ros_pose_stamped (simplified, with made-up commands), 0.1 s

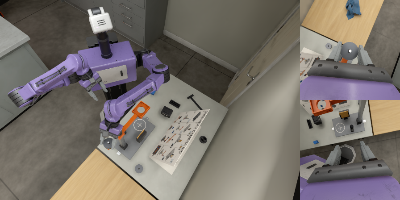R 309 -96 384, 39 25 -89, 53 -85 0, 60. L 580 -120 352, 45 -38 -81, -65 -76 -1, 50. Base. Camera 812 -30 1166, -43 20 -88, 34 94 5
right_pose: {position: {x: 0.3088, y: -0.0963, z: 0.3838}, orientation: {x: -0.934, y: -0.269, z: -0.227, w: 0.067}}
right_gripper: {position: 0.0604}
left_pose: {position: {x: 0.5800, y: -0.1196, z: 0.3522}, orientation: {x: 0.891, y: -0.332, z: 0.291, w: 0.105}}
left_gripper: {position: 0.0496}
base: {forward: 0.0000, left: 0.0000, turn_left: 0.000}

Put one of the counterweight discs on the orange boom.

right_pose: {position: {x: 0.3085, y: -0.0961, z: 0.3839}, orientation: {x: -0.934, y: -0.269, z: -0.227, w: 0.067}}
left_pose: {position: {x: 0.5792, y: -0.1195, z: 0.3460}, orientation: {x: 0.891, y: -0.332, z: 0.291, w: 0.105}}
left_gripper: {position: 0.0395}
base: {forward: -0.0001, left: 0.0000, turn_left: 0.000}
